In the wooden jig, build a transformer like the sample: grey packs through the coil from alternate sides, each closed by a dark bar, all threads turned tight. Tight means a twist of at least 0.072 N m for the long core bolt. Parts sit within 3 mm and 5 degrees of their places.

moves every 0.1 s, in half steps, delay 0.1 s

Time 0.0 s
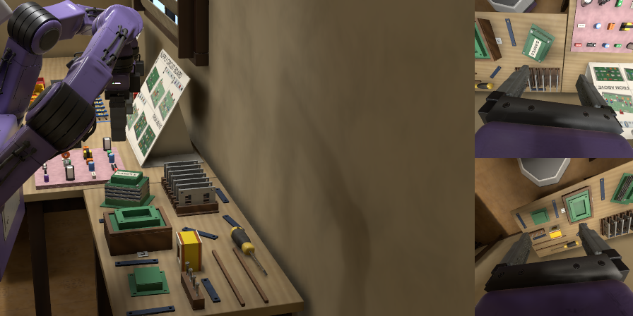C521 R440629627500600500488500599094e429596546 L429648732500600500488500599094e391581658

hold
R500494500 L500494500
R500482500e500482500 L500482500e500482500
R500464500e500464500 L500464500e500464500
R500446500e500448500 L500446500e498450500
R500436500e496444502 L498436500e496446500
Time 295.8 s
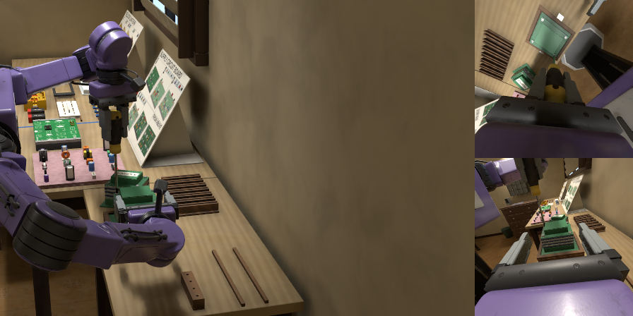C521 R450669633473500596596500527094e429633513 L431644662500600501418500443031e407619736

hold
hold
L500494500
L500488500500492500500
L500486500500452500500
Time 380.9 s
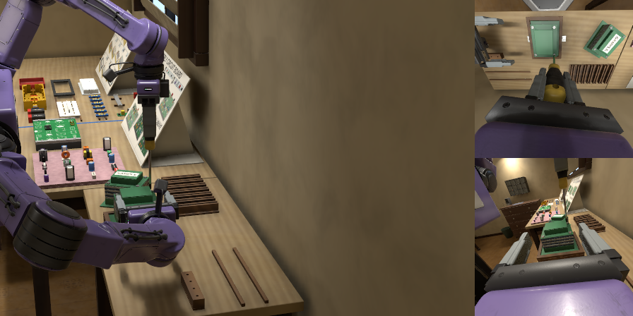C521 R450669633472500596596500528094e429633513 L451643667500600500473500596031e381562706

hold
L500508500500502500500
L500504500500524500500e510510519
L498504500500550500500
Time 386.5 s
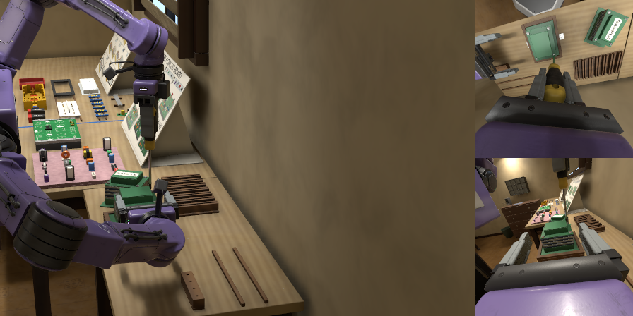C521 R450669633472500596596500528094e429633513 L451643667500600500492500600031e381563707

L500512502
L500512500500486500500
L500506500500502500500
L500504500500522500500
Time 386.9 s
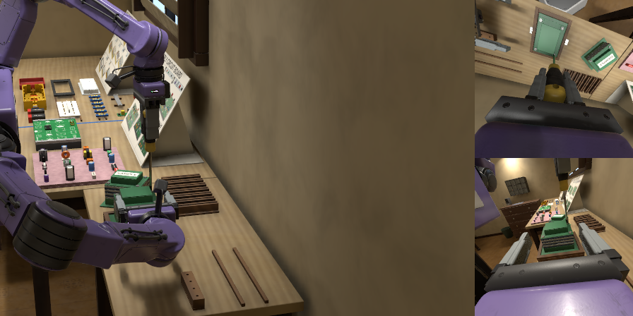C521 R450669633472500596596500528094e430633513 L451645667500600500461500592031e381562704

L500504500500548500500
L498504500500580502500
L498504500500606502500e527532557
L498504500500624502500
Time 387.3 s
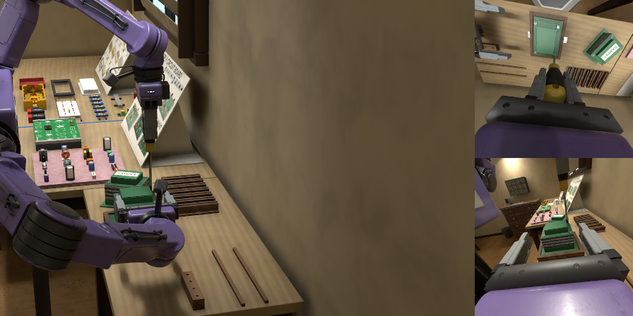C521 R450669633473500596596500527094e429633513 L451645667501600500492500600031e383564709

L498504500500630502500
L498504502500630502500e533546561
L498504502500630502500
L498504502500630502500
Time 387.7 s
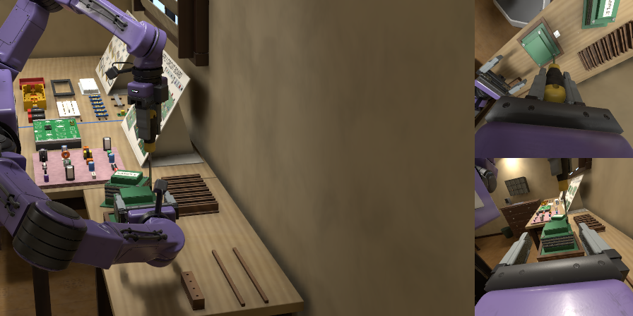C521 R450669633473500596596500527094e429633513 L451645666501600500563499577031e388571719

L498504504500624502500e530550545
L500504502500588502500
hold
L500504502500516500500
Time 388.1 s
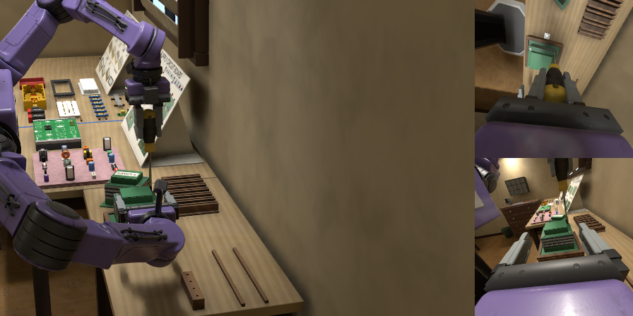C521 R450669633473500596596500527094e429633513 L450645666500600500597500524031e392578725

hold
hold
L500504502500520502500
L500504502500540502500
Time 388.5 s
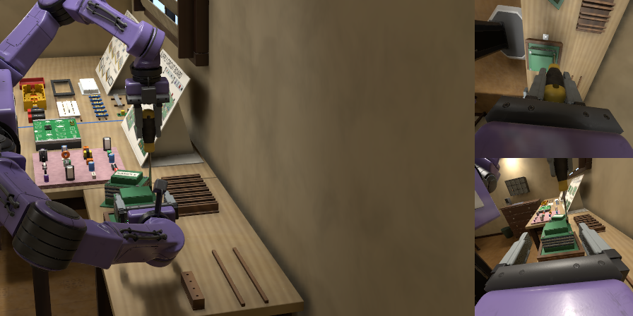C521 R450669633473500596596500527094e429633513 L450645666501600500598499520031e392578726

L500504502500568502500
L500504502500590500500e522540524
L500504504500602500500
L500504504500608500500
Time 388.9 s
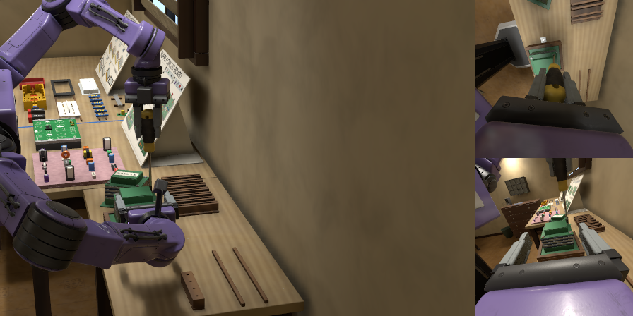C521 R450669633473500596596500527094e429633513 L450645666500600500598500479031e394583729

L500504504500608500500e522548524
L500504504500602500500
L502504504500572500500
L502504502500540500500
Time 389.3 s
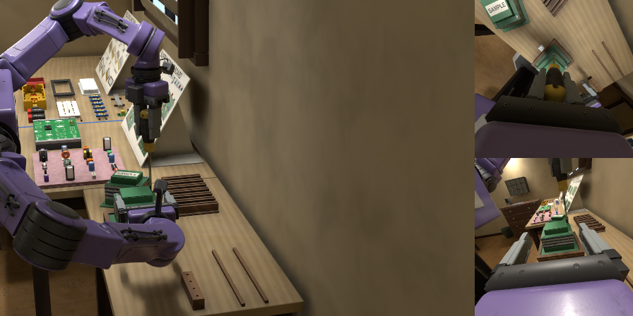C521 R450669633473500596596500527094e429633513 L450645667500600500568500427031e397590732

hold
hold
hold
L502504502500516500500
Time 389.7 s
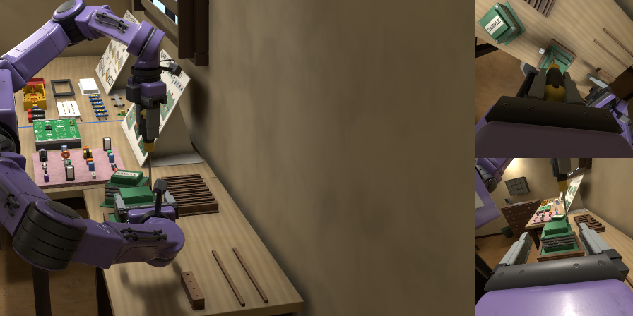C521 R450669633473500596596500527094e429633513 L450645667500600500560500420031e398591732

L502504502500532500500
L502504504500554500500
L502504504500566500500e513534511
L502504504500552500500
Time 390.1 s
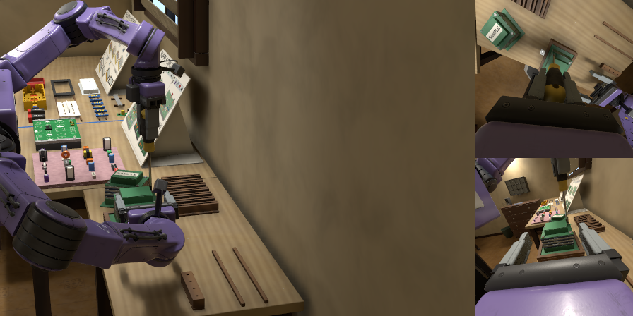C521 R450669633473500596596500527094e429633513 L450645667500600500543500410031e399593733

L502504502500530500500
hold
hold
hold
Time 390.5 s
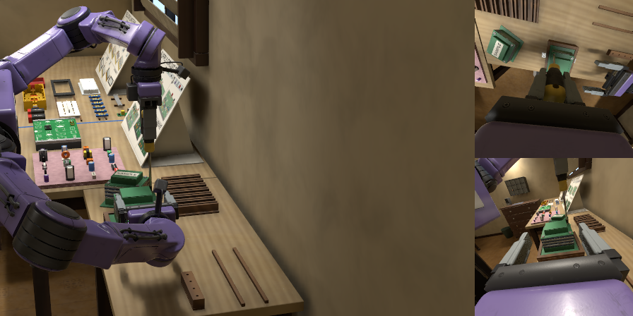C521 R450669633473500596596500527094e429633513 L450645667500600500527500404031e400595734

L502504502500512500500
L502504502500522500500
L502504502500536500500
L502504502500544500500
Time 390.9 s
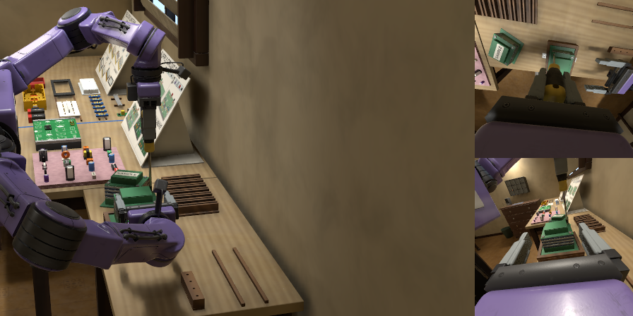C521 R450669633473500596596500527094e429633513 L450645667500600500518500402031e400596734

L502504502500536500500
L502504502500522500500
hold
hold
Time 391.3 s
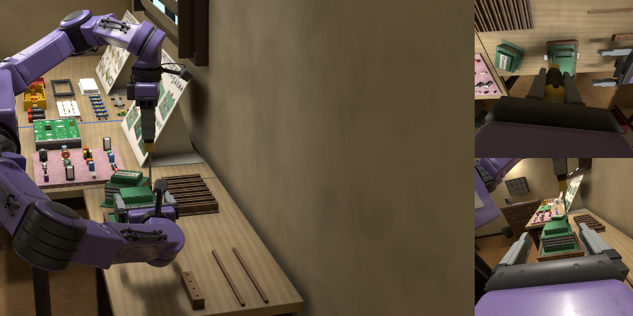C521 R450669633473500596596500527094e429633513 L450645667500600500503500400031e401597734

hold
R504480518498500500460 L500500502500500500500
R507460539496500500460 L500498502500496500500
R509434563496500500467 L500490502500492500500
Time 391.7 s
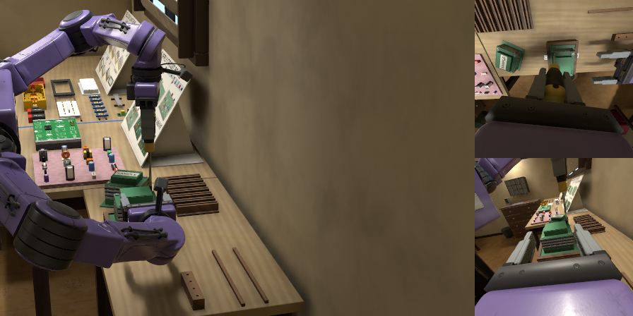C521 R450666635473501596596500527054e431633514 L450645667500600500504500400031e401597734

R509418579494500499500e541488534 L500482502500486500500
R513406587494500497500e549482540 L500470502500482500500
R511404587e554472549 L500466500500478500500
R510418575496502498500e546470544 L500464500500474500500
